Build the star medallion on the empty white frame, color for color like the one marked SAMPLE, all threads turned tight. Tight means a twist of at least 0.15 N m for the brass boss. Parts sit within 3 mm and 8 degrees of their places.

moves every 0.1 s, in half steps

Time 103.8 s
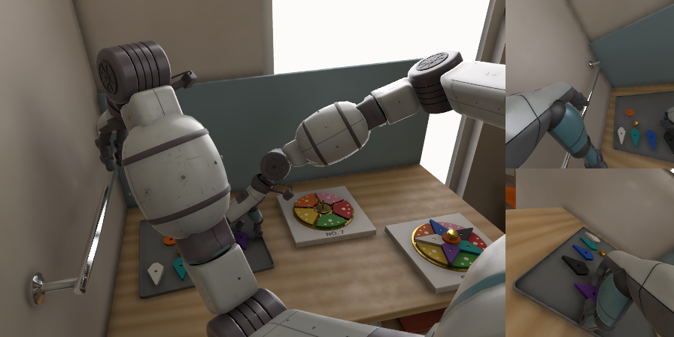C530 R481677458497600499403497474016t524532634i526582636m509554593e605569461 L436589411500600501574501433119t521514652i530370654m506370654e492627342

Rm500500496
Rt501501499i501497499
R502498501m500500496
R502492501i500498500m500500497
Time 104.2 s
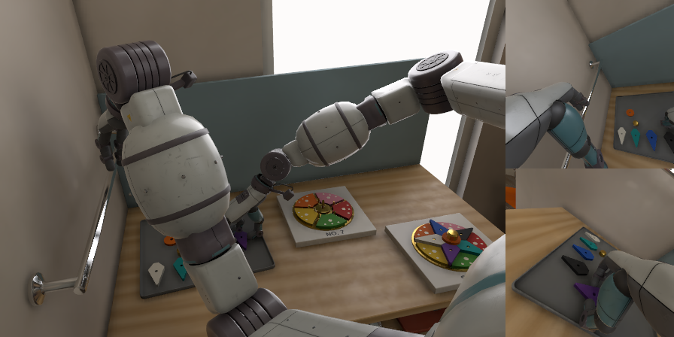C530 R481677458497600499403497474016t524531633i526582635m509554589e606569461 L436589411500600501574501433119t521514652i530370654m506370654e492627342

R500488500t500501500
R500482500t500501500
R499462497t500501500i501498499m500500499
R503438499500502500500t500501500i500498500
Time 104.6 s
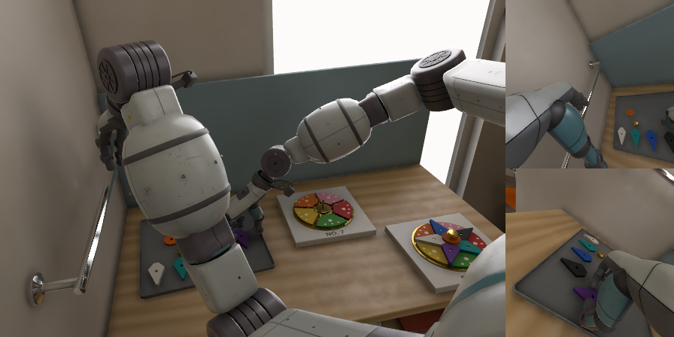C530 R481673458496600499403496474014t525532633i526580635m509554587e607567462 L436589411500600501574501433119t521514652i530370654m506370654e492627342

R522422505500508500500i500499500m500500506e535440509
R549424512500518500500t500504501i500496501e558430507
R581450519500528500500t500505501i501496501
R603476524500536500500i501495500
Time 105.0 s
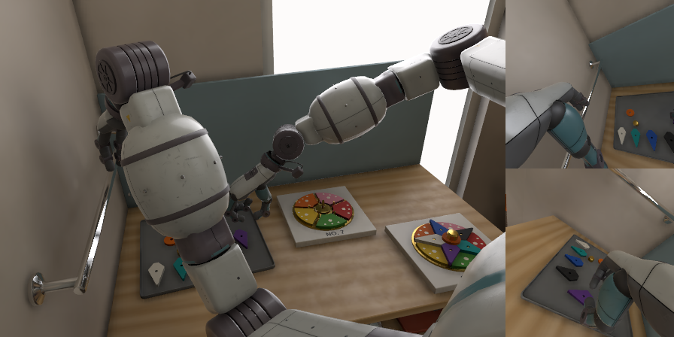C530 R487660459496600500402496483011t525535633i526577635m509554592e618554463 L436589411500600501574500433119t521514652i530370654m506370654e492627342

R615498525499540497500t500504500i501495500
R597500522498534499500i500495500
R551500513500520500500t499503499i500495500
Rt499504500i500495500
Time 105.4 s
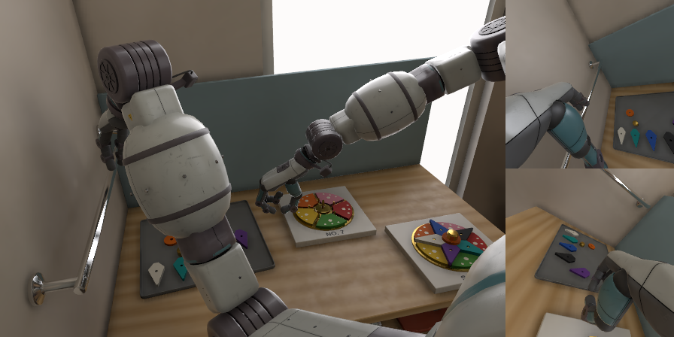C530 R509659464496600500400496508002t524540634i527570636m509554593e637552461 L436588411500600501574501433119t521514652i530370654m506370654e493627342

Rt500504500i501495500
R496500500t500505500
R500500500t500505500
Rt500505500i500499500
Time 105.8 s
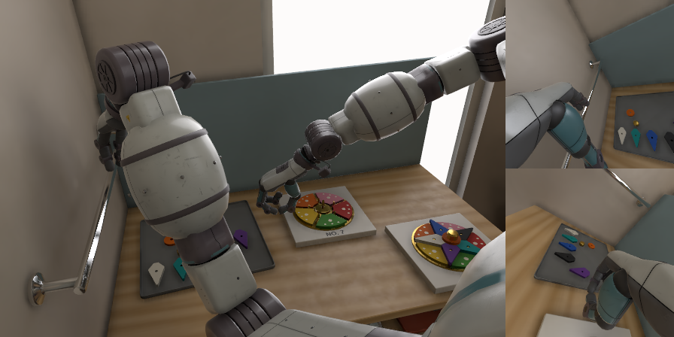C530 R508659464496600501400496508000t524545634i528566636m509554593e637552461 L435589411500600501574500433119t521514652i530370654m506370654e492627342

R498500499500498500500t500500499i499505500
R478504495500490500500t500495500i498509500
R457508493500482500500t500491500i498511500
R444512489500476500500t500490501i498511500
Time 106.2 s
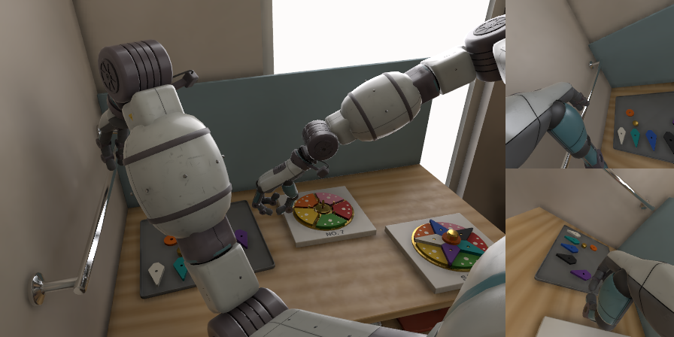C530 R504659463496600500400496502001t524542633i527574636m509554593e632552462 L436588411500600501574501433119t521514652i530370654m506370654e493627342

R439512489500472500500t500489502i499511500
R432514486500468500500t500489501i499511499
R428516485500468500500t500492499
R436524486500470500500i499505500
